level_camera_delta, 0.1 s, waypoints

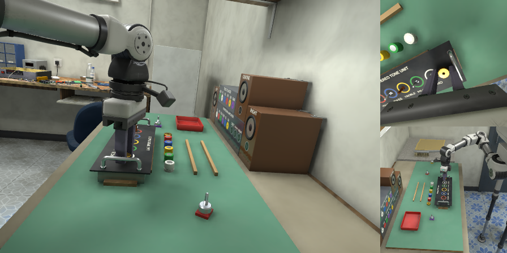R -114 206 454, 0 100 -1, -12 -1 -99, 29. Base. Camera 272, 3 27 96, 99 -12 0

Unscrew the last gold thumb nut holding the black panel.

R500500500500533500500 B499500500
